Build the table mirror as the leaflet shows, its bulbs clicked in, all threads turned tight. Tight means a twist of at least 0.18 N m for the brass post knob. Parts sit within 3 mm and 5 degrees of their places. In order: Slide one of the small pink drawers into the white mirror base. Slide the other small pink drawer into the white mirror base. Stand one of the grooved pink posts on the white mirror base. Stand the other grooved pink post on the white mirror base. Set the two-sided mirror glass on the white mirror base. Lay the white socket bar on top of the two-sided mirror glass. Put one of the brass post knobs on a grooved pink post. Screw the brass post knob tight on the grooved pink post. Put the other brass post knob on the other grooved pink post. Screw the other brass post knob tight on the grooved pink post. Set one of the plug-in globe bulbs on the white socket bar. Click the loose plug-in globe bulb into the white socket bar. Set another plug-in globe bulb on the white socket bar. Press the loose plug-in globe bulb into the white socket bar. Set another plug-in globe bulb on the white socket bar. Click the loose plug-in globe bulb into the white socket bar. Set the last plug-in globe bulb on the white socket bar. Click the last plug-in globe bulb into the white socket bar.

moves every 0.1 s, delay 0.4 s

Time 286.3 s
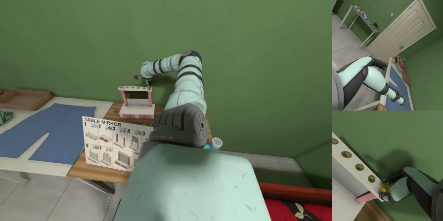C546 R473619428499600499521501598020t511524604i518557605m504556604e520547361 L394591220470499595591471529081t513510603i518411604m503411605e474625143 E420545

R499498497500536499500t503517495i498489497
R499498497500524500500t504514496i498490497m500497499
R500498497500511500500t504512497i499491498
R501498498500503500500t503510498i500493498m500498499
Ri500492498
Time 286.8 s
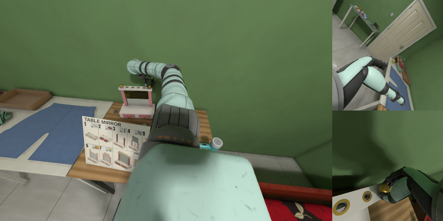C546 R474618428499600500590501543019t511523604i519555605m503555605e500563362 L394590220470499595591471529081t513510603i518411604m503411605e474625142 E420545

Rt502506499i499494499m500499500
Rt501503499i499497499
R500498498500499500500t500501500i500499500m500499500
R501498498500498500500t500499500i500501500m500501500
R501499499500495500500t500499500i500501500
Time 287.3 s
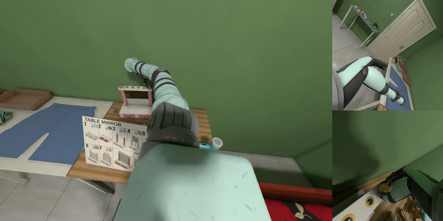C546 R473618428499600500596501528020t512523604i518557606m503555605e496565362 L394590220470499595591471529081t513510603i518411604m503411605e474625142 E420545

R501499499500485500500t500498500i500502500m500503500
R501498499500469500500t500498500i500502500m500503500
R502498499500456501500t500498500i500502500
R502497499500452501500
R501497499500451500500e532462495
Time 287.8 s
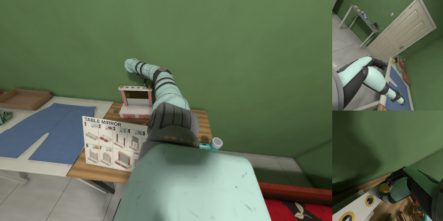C546 R474618428500600500592500539024t512521604i518559606m503557605e501563362 L394591220470499595591471529081t513510603i518411604m503411605e474625142 E420545

R499498498499450500500t500499500e528469493
R498499497499450501500e532489493
R499498499500450501500
R502497501500455501500m500501500
R502497502501464501500
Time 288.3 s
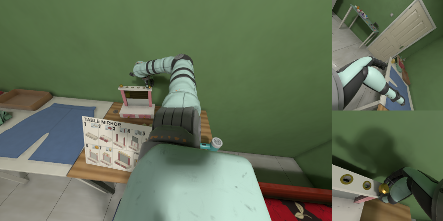C546 R474619428501600499527501596028t512519605i518561606m503559605e520546361 L394590220470499595591471529081t513510603i518411604m503411605e474625142 E420545

R501498501501476501500
R501498499500489501500
hold
R500498499i500499499
hold
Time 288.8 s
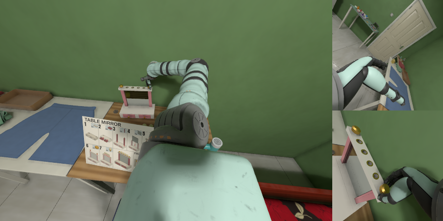C546 R473619428501600500455501589029t512519605i518561606m503560605e533553357 L394591220470499595591471529081t513510603i518411604m503411605e474625142 E420545

hold
R501497499501500500500t500505500i500496500m500496500
R501497499501501500500
R501498499501505500500t500505500m500496500
R500498499500510500500t500501500i500501500m501500500
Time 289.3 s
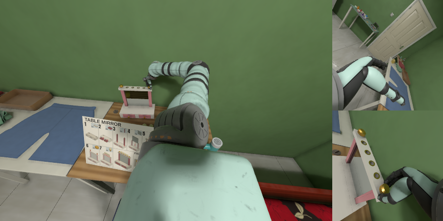C546 R473619428500600499453501588028t512519605i518560605m503560605e534553357 L394591220470499595591471529081t513510603i518411604m503411605e474625143 E420545

R500498498499524500500t501508498i499496499m500499500
R500499498500538500500t502516495i499490497m500496498
R499499499500544500500t503521493i499486496m500493498
R500498500500545500500
R502497501501545500500i499486496m501493498
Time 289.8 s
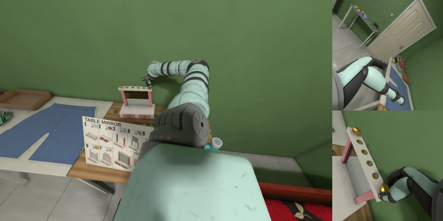C546 R473618428500600499471501596022t512522605i518558605m504557605e532550358 L394591220470499595591471529081t513510603i518411604m503411605e474625142 E420545

R502497500501546500500
R501497499500545500500
R500497498500543499500t502520493
R500497498500537499500
R500497497500530499500
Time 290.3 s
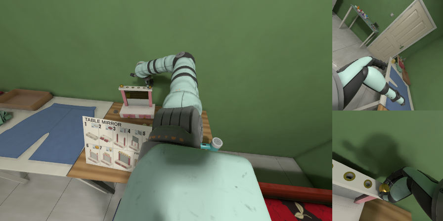C546 R474619428500600500553500585019t512524604i518556605m504555605e517551362 L394591220470499595591471529081t513510603i518411604m503411605e475625143 E420545

R501498497500522499500
R501498498501515500500
R501497498501508500500t505520493
hold
hold
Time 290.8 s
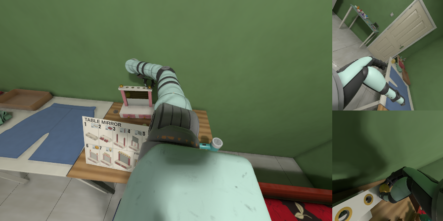C546 R474619428500600499593500536019t510524604i518556605m504555605e499564362 L394591220470499595591471529081t513510603i518411604m503411605e474625142 E420545

hold
Rt507520493
hold
hold
hold
Rt503510497i500493498m500497499
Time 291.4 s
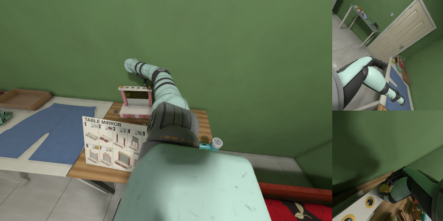C546 R474618428500600500596500529019t510524604i518556605m504556605e496565362 L394591220470499595591471529081t513510603i518411604m503411605e474625142 E420545

R501497499500499500500t499500500i500499500m500499500
R501497499500495500500t500499500i500501500m500501500
R501497498500489500500t500499500i499502500m500502500
R502497499500473501500t500499500i500502500m500503500
R502497500500456501500t500498500i500502500m500503500
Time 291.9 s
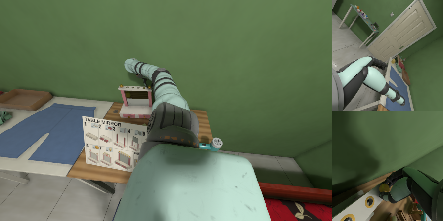C546 R474618428500600500595500530020t511523604i518556605m504556605e496565362 L394591220470499595591471529081t513510603i518411604m503411605e474625142 E420545

R502497499500448500500
R502497498500448500500i500499500e534458495
R500497497500457500500t499500499i500499500
R499498498500468500500
R499498499499481501500t500499500
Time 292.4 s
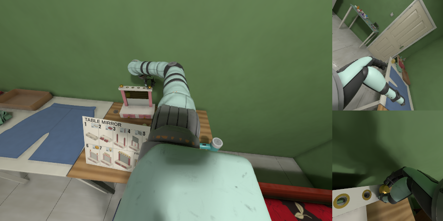C546 R474618428501600500561499579027t512519605i518560605m504560605e514553362 L394591220470499595591471529081t513510603i518411604m503411605e474625142 E420545

R499498499t501499500i500501500
hold
hold
R501498499t501501500i500498500m500498500
R501499499t501507501i500492500m500492500
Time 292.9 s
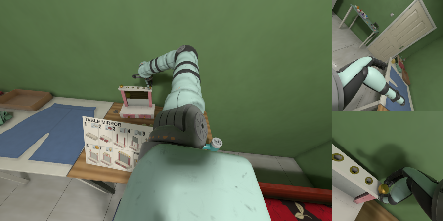C546 R474618428500600500515500599028t511519604i518559605m504560605e520541360 L394591220470499595591471529081t513510603i518411604m503411605e474625143 E420545

R501499499501500500500t501504500i500496500m500497500
Rt501510498i500494498m500497499
Rt502522492i499487495m500495497
R501498499t504533485i499479491m500490495
Rt504532485i499478491m500489495
Rt504533484i498476490m501488495
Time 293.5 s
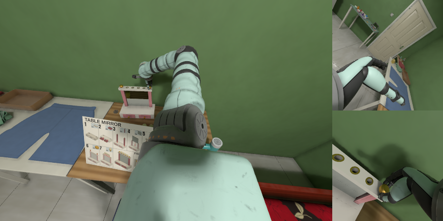C546 R474619428500600500515500599022t512521605i518556606m504556606e520541360 L394591220470499595591471529081t513510603i518411604m503411605e474625142 E420545

Rm501487495
Rt505535482i494477489m501486495
Ri495476489
R501498499500501500500
R501498499500507500500t506536481
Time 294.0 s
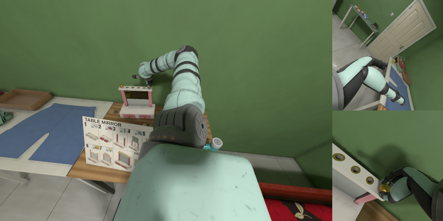C546 R474619428500600500516500599017t512525604i522554605m503555604e520541360 L394591220470499595591471529081t513510603i518411604m503411605e474625142 E420545

R502498499500513500500
R502498499500516500500
R502498499500517500500
R502498499500517500500
R502498498500517500500
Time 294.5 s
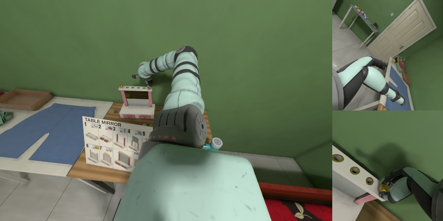C546 R474619428500600500523500597017t511524604i521553605m503555605e519543360 L394591220470499595591471529081t513510603i518411604m503411605e474625143 E420545

R502498498500517500500t511536480m501486493
R502498499500517500500
R502498499500511500500
hold
Rt513536480
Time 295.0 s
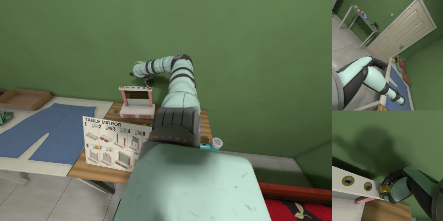C546 R474619428500600500552500585016t508524604i521552604m503556605e516551362 L394591220470499595591471529081t513510603i518411604m503411605e475625142 E420545

hold
R502497499500501500500
R502497499500506500500t514537480
R502498499501513500500
R502498498501516500500
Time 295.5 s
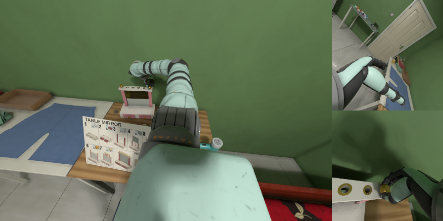C546 R474619428500600500562500578016t508525603i521552604m504556605e514554362 L394591220470499595591471529081t513510603i518411604m503411605e475625142 E420545

R502497498500516500500t514537479i495477488
R502498498500516500500
R502498499500515500500
R502497498500510500500t515537479i496477488
R502498498500503500500
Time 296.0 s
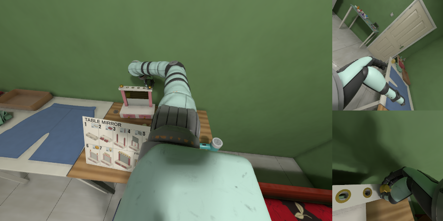C546 R474619428500600501574499568016t509524604i521552604m504556605e511557362 L394591220470499595591471529081t513510603i518411604m503411605e475625142 E420545

R502498499500494500500
R501497498500487501500t496522487i499484492m500487495
R499496497500483501500t493511495m500490497
R498496496500482501500i500487494
R498496496500488501500t493508496i500487494m500492497
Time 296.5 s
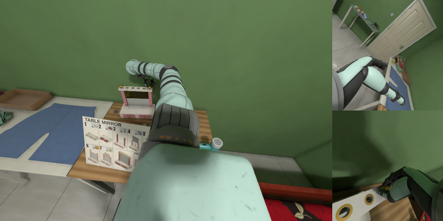C546 R474619428501600500585499553000t524543596i517544601m504551603e506560362 L394591220470499595591471529081t513510603i518411604m503411605e475625142 E420545

Rt492481509i501508504m499504502
Rt492481509i501508504m499505503
R497497498500500500500t492481509m499505503
R499498498t492487505
Rt491489504m500499500
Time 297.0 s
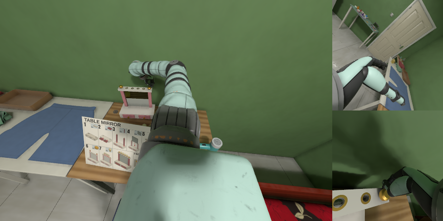C546 R474619428500600500569500572000t524549595i516542602m504546603e512555362 L394591220470499595591471529081t513510603i518411604m503411605e474625142 E420545

Rt489490502
R501498498500500500500t488490502
Rt488490502
Rt488490502
Rt488490501
